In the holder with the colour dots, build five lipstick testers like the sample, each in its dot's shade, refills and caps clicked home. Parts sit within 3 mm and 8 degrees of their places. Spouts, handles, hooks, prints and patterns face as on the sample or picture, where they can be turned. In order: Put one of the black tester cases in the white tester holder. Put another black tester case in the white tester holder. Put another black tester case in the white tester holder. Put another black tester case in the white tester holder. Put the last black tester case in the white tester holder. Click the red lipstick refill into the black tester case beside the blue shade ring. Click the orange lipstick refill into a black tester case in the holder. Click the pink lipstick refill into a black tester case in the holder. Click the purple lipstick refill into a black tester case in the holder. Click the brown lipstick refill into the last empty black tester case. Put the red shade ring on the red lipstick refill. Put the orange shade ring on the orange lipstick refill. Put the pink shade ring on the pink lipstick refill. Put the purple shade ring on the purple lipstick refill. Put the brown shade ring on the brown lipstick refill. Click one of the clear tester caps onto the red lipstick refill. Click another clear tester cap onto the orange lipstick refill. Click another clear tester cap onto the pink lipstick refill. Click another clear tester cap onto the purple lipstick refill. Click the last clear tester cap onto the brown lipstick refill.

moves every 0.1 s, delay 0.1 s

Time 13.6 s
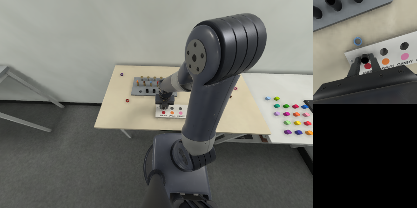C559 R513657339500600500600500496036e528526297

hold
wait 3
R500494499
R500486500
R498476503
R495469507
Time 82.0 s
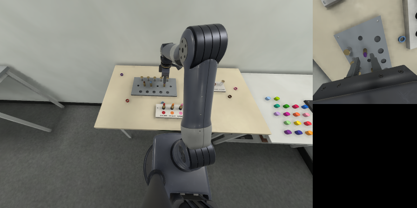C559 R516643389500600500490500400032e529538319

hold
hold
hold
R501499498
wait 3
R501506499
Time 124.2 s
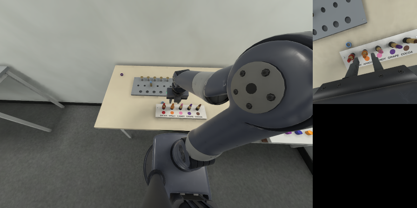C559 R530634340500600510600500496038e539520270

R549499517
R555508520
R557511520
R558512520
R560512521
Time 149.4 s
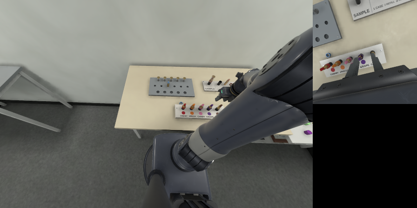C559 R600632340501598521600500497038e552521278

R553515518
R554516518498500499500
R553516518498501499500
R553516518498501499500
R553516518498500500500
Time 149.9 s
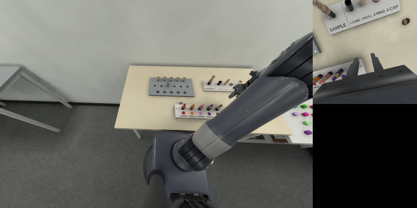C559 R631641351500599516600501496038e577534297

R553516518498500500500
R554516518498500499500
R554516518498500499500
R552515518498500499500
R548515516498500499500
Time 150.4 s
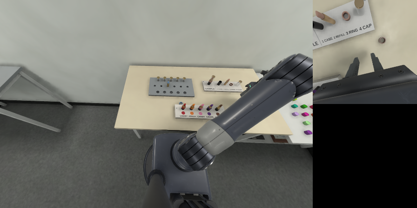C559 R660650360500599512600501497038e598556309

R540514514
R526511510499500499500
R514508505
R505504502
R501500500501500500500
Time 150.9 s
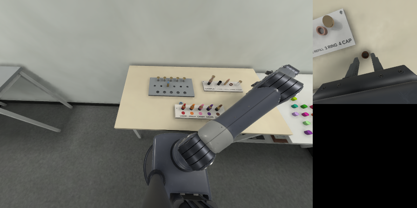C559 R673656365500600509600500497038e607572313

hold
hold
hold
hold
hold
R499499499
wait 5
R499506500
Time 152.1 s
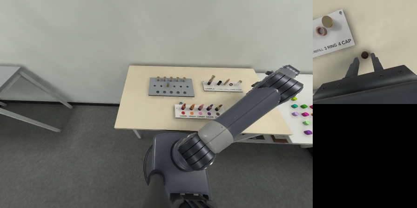C559 R673656365500599510600501497038e607572313

R498513500
R498516500
R499512500
R500507500
R499502499
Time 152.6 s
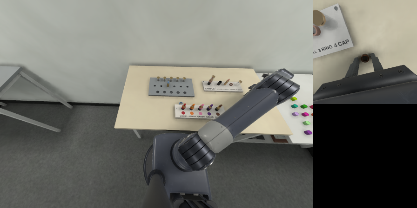C559 R673662365500599510600501497038e607575314

R499499499
R499498499500500500462
hold
hold
hold
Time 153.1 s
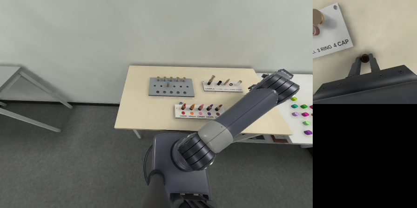C559 R673663365500599510600501497024e608575314

hold
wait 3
R494497497
R486494494
R473488489
R462483484
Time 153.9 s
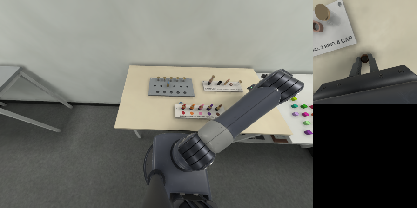C559 R667660362500599510600501496023e604567312

R453479480
R448477477
R446477476
R445477477
R446478477
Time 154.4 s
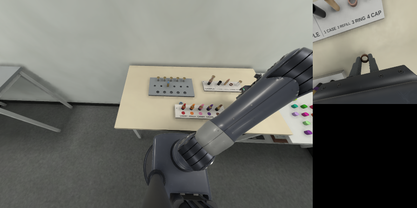C559 R640649351500599510600500496023e585541302

R446477476
R446477477
R447479478
R451483479
R459490482
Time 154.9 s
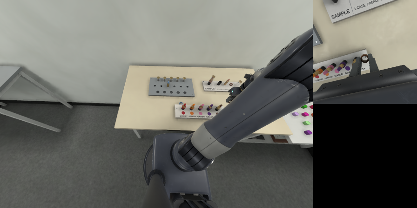C559 R612637339500599510600500496023e563526288

R473499488
R488507495
R496507498
hold
hold
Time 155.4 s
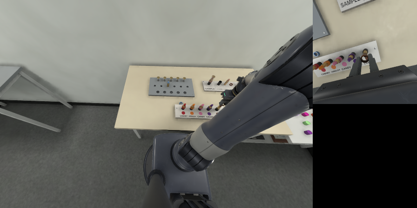C559 R604639336500600510600501496023e559524285

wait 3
R500500500
hold
hold
R500500500
hold
hold
R500505500
R500511500
R500515500
R500517500500500499500
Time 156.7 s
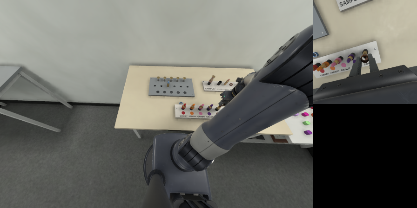C559 R604642336500600510600501496023e562525288

R500518499
R500518500
R500516500
R500513499
R500507499
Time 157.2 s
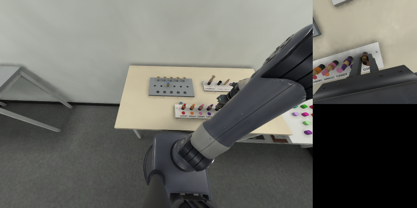C559 R604652336500600510600500496023e566528293

hold
hold
R500500500500500500515
hold
hold
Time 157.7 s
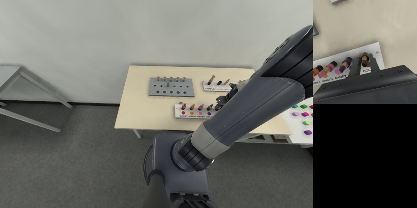C559 R605653336500600510600500496031e566528293

hold
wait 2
R500493500
R500484500
R499471499499500500500
R498459500
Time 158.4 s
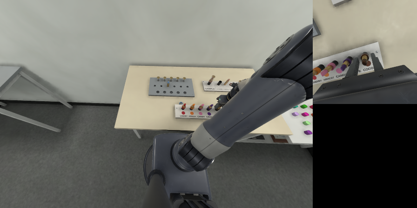C559 R604648336500600510600500496038e563526289

R492457506499500500500
R482464512
R468479522499500500500
R457494530
R453503533499500501500
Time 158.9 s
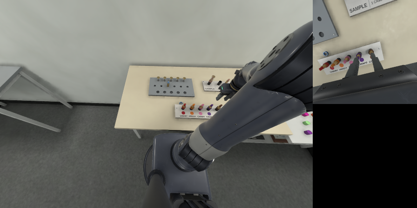C559 R594630343501600508600500496038e552522284

R450506535498500501500
R450507535
R450507535
R450507535499500501500
R450507534
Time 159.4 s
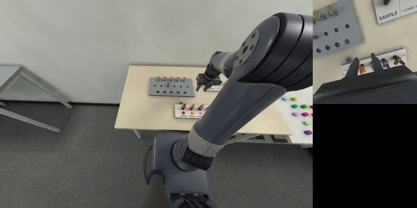C559 R567633362501600505600500496038e547525295

R450507535
R450506535499500501500
R450506535
R450507535499500500500
R451507535
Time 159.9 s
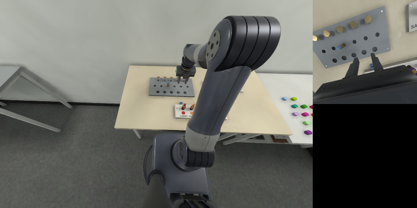C559 R539637381500600502600500496038e538532311

R450507535499499501500
R451506534
R452507534
R458512529500500501500
R466518523
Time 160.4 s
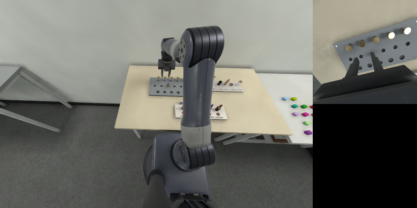C559 R515640398500600500600500497038e528542324

R481518513500500500500
R493515505
R499507501
hold
R501499499
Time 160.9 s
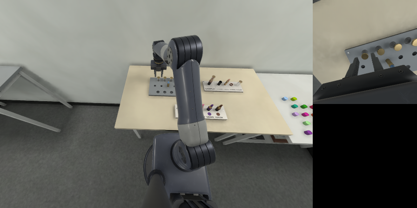C559 R504649405500600499600500497038e522551332

hold
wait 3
R502498498
hold
hold
hold
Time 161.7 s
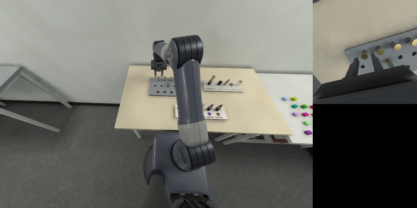C559 R505648405500600500600500497038e523551332

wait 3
R500504499
R500509499
R500515499
R501518499
R501515499
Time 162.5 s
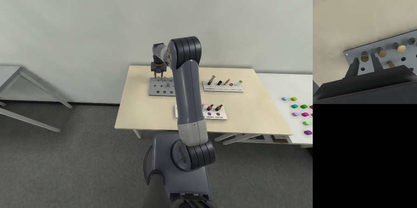C559 R505655405500600500600500497038e522553334

R501509499
R501504499
hold
hold
R500499499500500500462
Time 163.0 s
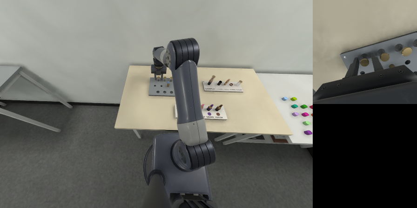C559 R505658405500600500600500497038e522554335

hold
hold
hold
hold
hold
R501492499
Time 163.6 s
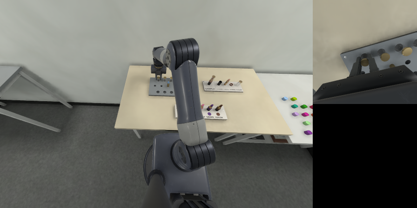C559 R505658405500600499600500497022e522554335

R502483498
R503470495
R506462489
R515465476
R524474463
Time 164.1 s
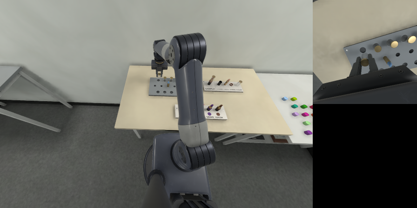C559 R508643400500600500600500497022e525545326

R530483454
R532488449
R533491448
R533491447
R532492448
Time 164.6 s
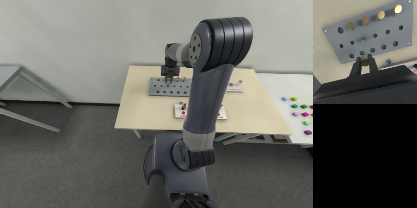C559 R523636376500600500600500497022e532531309

R533492448
R533491448
R532492448
R530495453
R526498460
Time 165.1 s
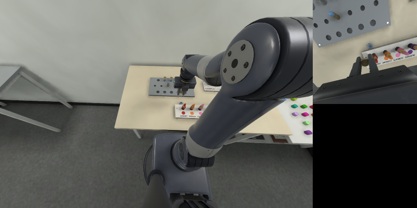C559 R542632346500600500600500497022e540521279

R517504473
R509508486
R504506496
hold
hold
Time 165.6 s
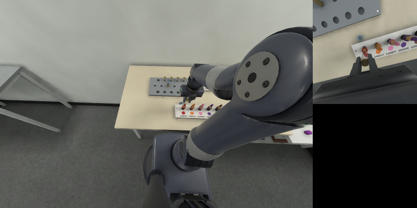C559 R547634338500600500600500497022e540520275

hold
hold
hold
R500500501
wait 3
R500505499
R500509499
